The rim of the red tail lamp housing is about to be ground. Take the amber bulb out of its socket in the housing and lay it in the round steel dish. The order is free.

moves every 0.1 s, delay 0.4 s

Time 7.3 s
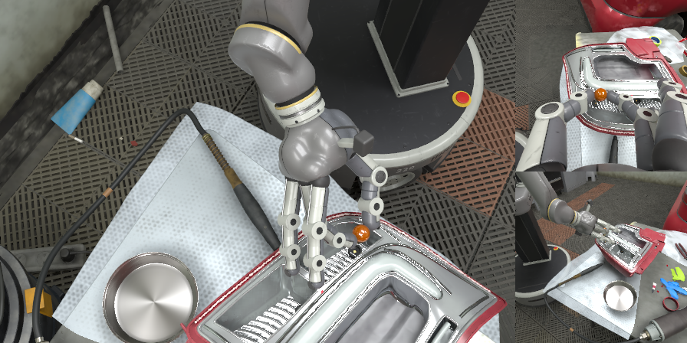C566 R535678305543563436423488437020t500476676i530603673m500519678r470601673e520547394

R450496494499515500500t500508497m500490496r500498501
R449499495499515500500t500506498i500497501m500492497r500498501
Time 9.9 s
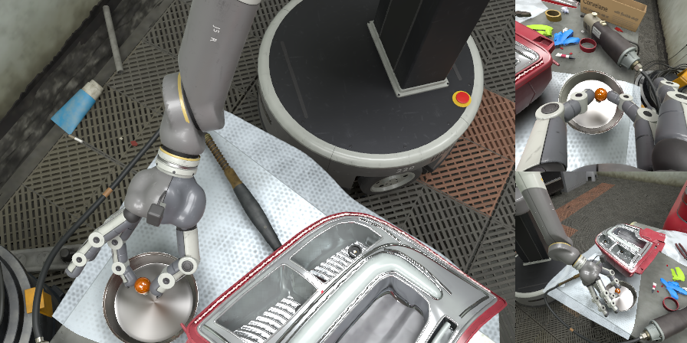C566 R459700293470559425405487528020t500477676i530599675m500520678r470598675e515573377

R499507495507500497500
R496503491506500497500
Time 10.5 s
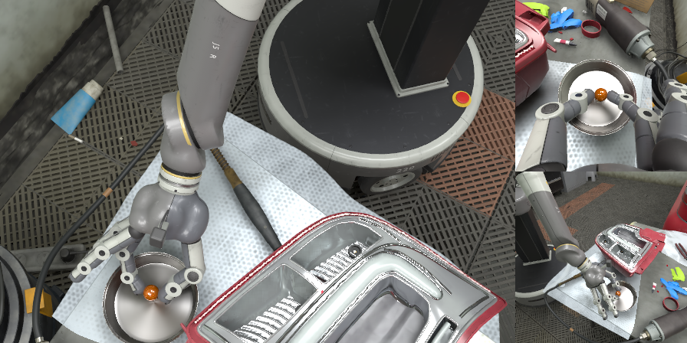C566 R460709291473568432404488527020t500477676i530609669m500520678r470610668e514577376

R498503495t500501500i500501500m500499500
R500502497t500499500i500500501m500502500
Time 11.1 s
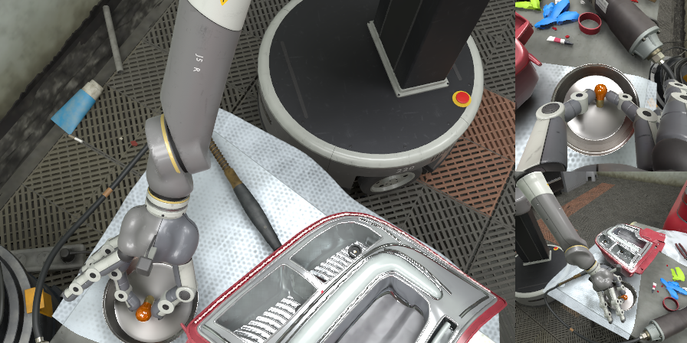C566 R458712285475574437404489526017t500478676i530611668m500519678r470610668e508581377

Ri500511492r500510492
Rr500506494
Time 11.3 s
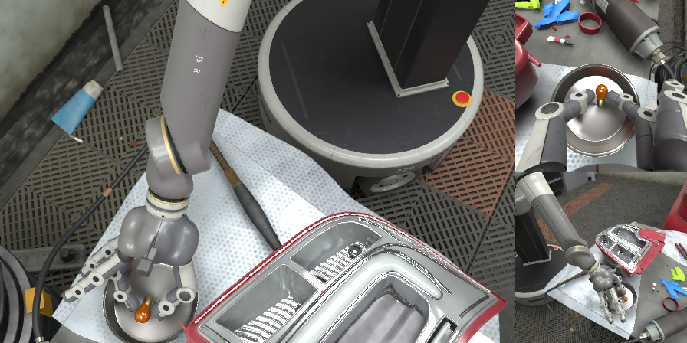C566 R458712285475574437404489526021t500476676i530609670m500521678r470610668e508581377

R500499500i500505496r500505496
R500494501i500505496r500506494
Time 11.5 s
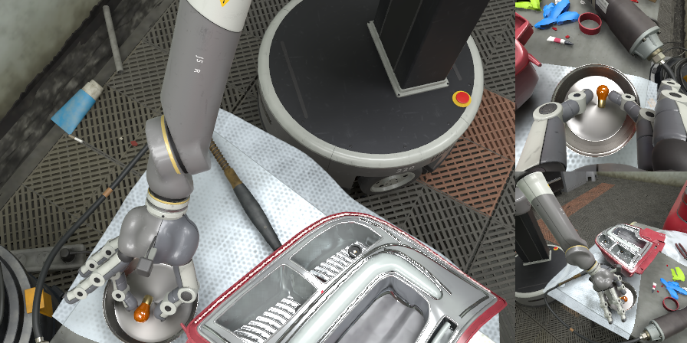C566 R458712285475574437404489526027t500473676i530610669m500524678r470615665e508581377

R501487503t500495500i500505495m500504500
R503478508499500501500i500505495m500505500r500505496e503479508
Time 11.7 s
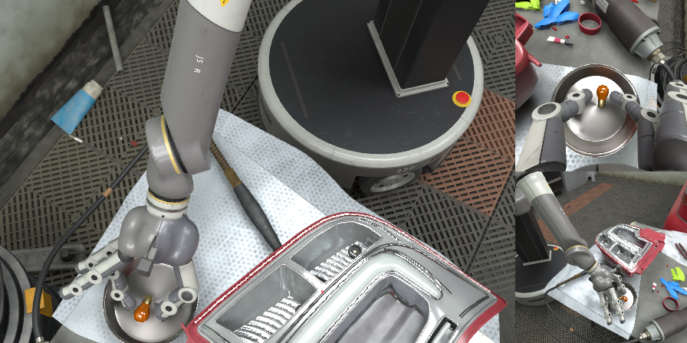C566 R458712285475574437404489526030t500472676i530616665m500525678r470619662e508581377

R505470513497500502500i500505496r500503497e509471509
R508463520494500502500t500493500i500505496m500507500e516464510
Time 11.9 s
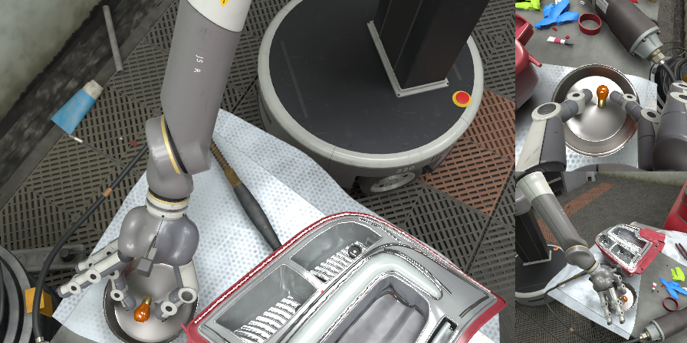C566 R458711285475574437404489526030t500472676i530619662m500526678r470619662e508581377

R511460526492499503500i500505496r500505496
R511461531492500503500r500505496
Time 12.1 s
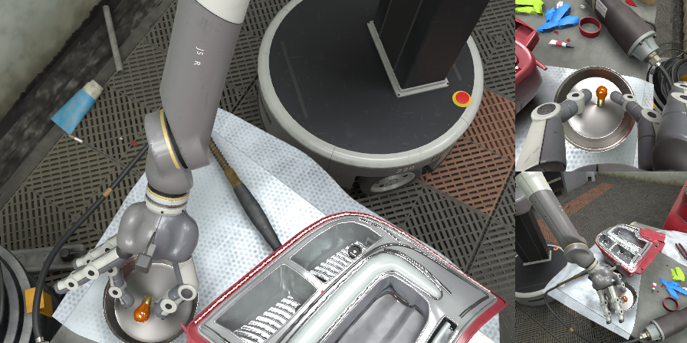C566 R458708286474573437404489526034t500470676i530620661m500528678r470619662e509579378

R511465531492500503500
R509474525493500502500r500504497
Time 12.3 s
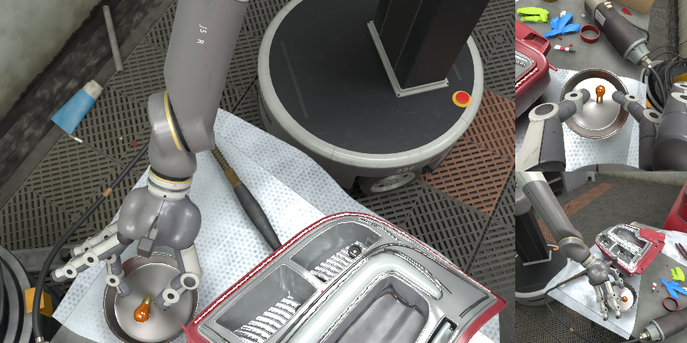C566 R459702288473572436404488526038t500468676i530621661m500530678r470620661e511572380

R507484518495500502500
R503493509
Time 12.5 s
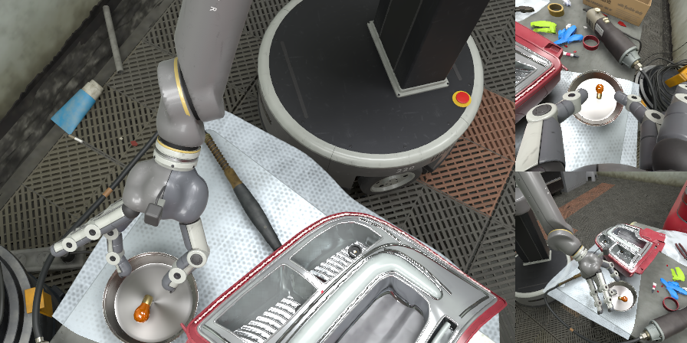C566 R461693294472567431404487526046t500464676i530624657m500534678r470619662e515564382

R501498502
hold
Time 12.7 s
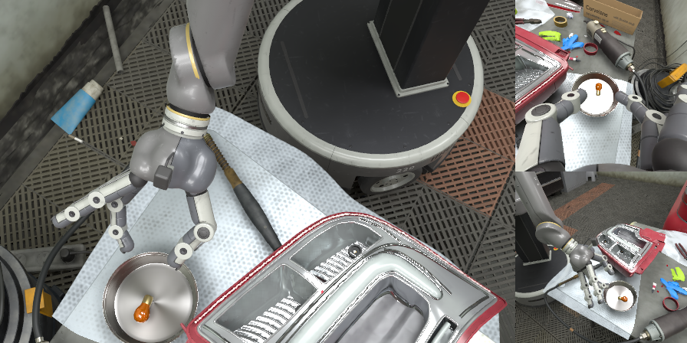C566 R464684302470561427405487528049t500463676i530625657m500535678r470623658e519556385

hold
hold
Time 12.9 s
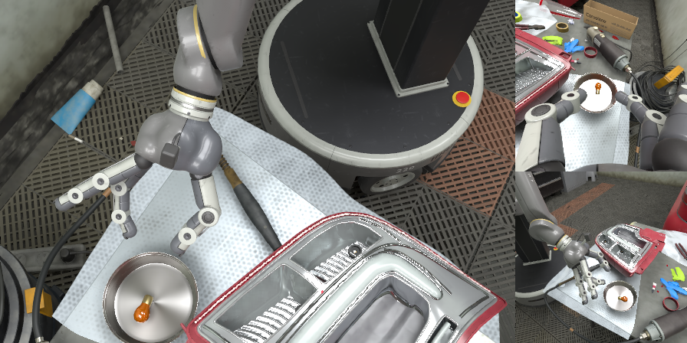C566 R465681305469559425405486528049t500463676i530625657m500535678r470624657e521553387

hold
hold
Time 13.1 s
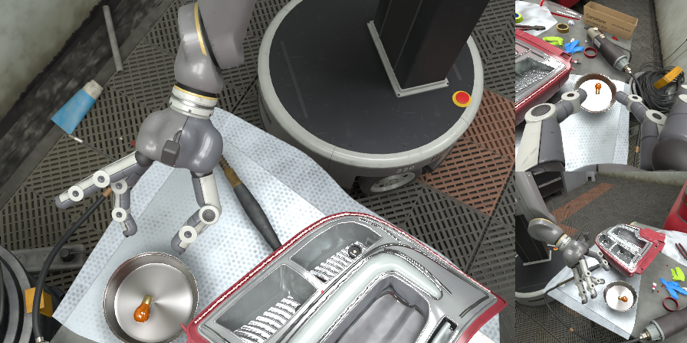C566 R465680305469558425405486528050t500462676i530625657m500535678r470624658e522553388

hold
hold
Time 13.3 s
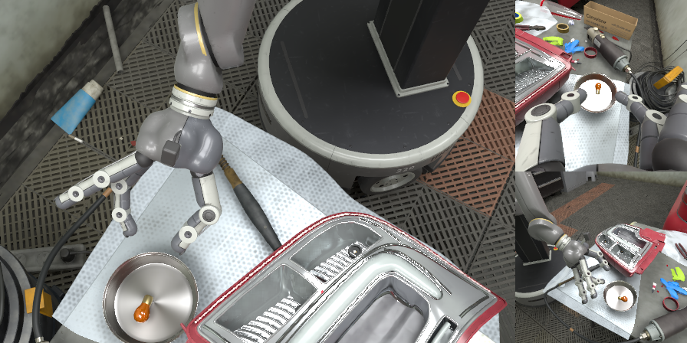C566 R466680305469558425405486528050t500462676i530625657m500535678r470624658e521553388

hold
hold
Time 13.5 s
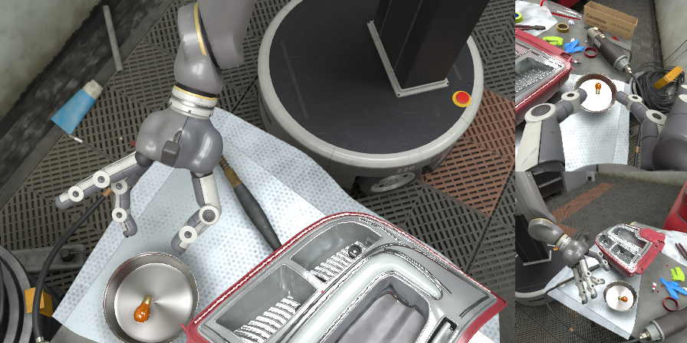C566 R465681305469558425405486528050t500462676i530625657m500535678r470624658e521553388

hold
hold
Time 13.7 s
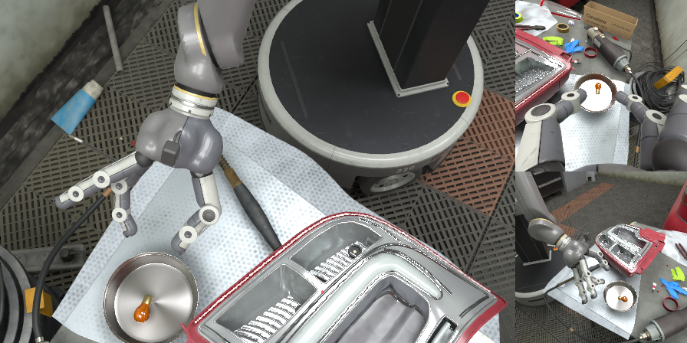C566 R465681305469558425405486528050t500462676i530625657m500535678r470624658e521553388

done
